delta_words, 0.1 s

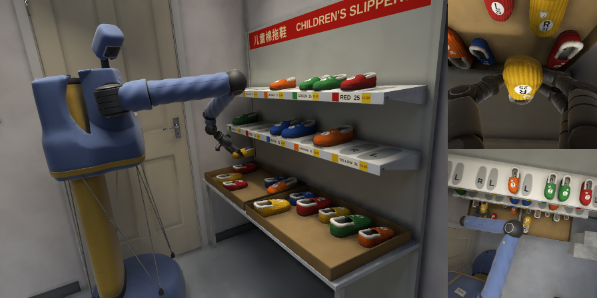R 49 509 1782, 61 74 29, -42 -1 91, 63, tips 0 -43 176, 15 43 178, -15 42 178. Base. Camera 729, -2 26 97, 100 9 0

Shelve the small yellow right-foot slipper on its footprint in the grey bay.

R left 34 up 34 near 26 tipaway 0 close 15t500519496i500485498m500485497 B500500500
